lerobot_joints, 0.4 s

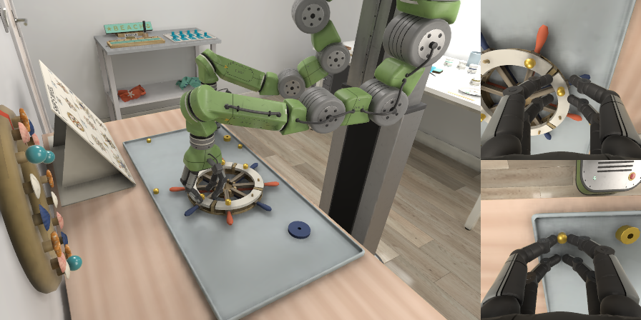R joints 31 -36 76 70 125 141 5, 372 -371 22, 0 0 -100, 1 100 0, 13, tips 18 -12 147, 18 17 148, -18 9 147, -18 -8 147. L joints -15 18 57 28 132 131 -32, 593 58 67, 0 0 -100, 100 0 0, 25, tips 19 20 147, 18 -21 147, -18 -20 147, -18 19 146. Torso joints 662. Base. Camera 881 722 630, -43 -72 -54, -87 50 3
{"right_j1.pos": 30.9, "right_j2.pos": -35.6, "right_j3.pos": 75.6, "right_j4.pos": 69.5, "right_j5.pos": 125.4, "right_j6.pos": 141.1, "right_j7.pos": 4.9, "right_grip.pos": 10, "right_thumb_x.pos": 18.2, "right_thumb_y.pos": -12.0, "right_thumb_z.pos": 147.3, "right_index_x.pos": 18.4, "right_index_y.pos": 17.0, "right_index_z.pos": 147.8, "right_middle_x.pos": -18.4, "right_middle_y.pos": 9.4, "right_middle_z.pos": 146.8, "right_ring_x.pos": -18.4, "right_ring_y.pos": -8.3, "right_ring_z.pos": 147.1, "left_j1.pos": -15.3, "left_j2.pos": 18.2, "left_j3.pos": 57.3, "left_j4.pos": 28.4, "left_j5.pos": 132.4, "left_j6.pos": 130.6, "left_j7.pos": -32.3, "left_grip.pos": 20, "left_thumb_x.pos": 18.8, "left_thumb_y.pos": 20.3, "left_thumb_z.pos": 146.5, "left_index_x.pos": 18.4, "left_index_y.pos": -20.6, "left_index_z.pos": 146.9, "left_middle_x.pos": -18.4, "left_middle_y.pos": -19.6, "left_middle_z.pos": 146.9, "left_ring_x.pos": -18.4, "left_ring_y.pos": 19.3, "left_ring_z.pos": 146.5, "t1.pos": 661.5, "forward.pos": 0.0, "left.pos": 0.0, "turn_left.pos": 0.0}

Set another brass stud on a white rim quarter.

{"right_j1.pos": 30.9, "right_j2.pos": -35.6, "right_j3.pos": 75.3, "right_j4.pos": 69.8, "right_j5.pos": 125.5, "right_j6.pos": 140.7, "right_j7.pos": 5.1, "right_grip.pos": 0, "right_thumb_x.pos": 18.2, "right_thumb_y.pos": -2.1, "right_thumb_z.pos": 143.4, "right_index_x.pos": 18.4, "right_index_y.pos": 1.3, "right_index_z.pos": 142.3, "right_middle_x.pos": -18.4, "right_middle_y.pos": -3.3, "right_middle_z.pos": 141.3, "right_ring_x.pos": -18.4, "right_ring_y.pos": 5.0, "right_ring_z.pos": 141.4, "left_j1.pos": -15.3, "left_j2.pos": 18.5, "left_j3.pos": 57.9, "left_j4.pos": 28.0, "left_j5.pos": 131.9, "left_j6.pos": 131.3, "left_j7.pos": -32.8, "left_grip.pos": 18, "left_thumb_x.pos": 18.8, "left_thumb_y.pos": 20.0, "left_thumb_z.pos": 145.9, "left_index_x.pos": 18.4, "left_index_y.pos": -19.6, "left_index_z.pos": 146.9, "left_middle_x.pos": -18.4, "left_middle_y.pos": -20.4, "left_middle_z.pos": 147.0, "left_ring_x.pos": -18.4, "left_ring_y.pos": 19.5, "left_ring_z.pos": 146.4, "t1.pos": 661.4, "forward.pos": -0.1, "left.pos": 0.0, "turn_left.pos": 0.0}
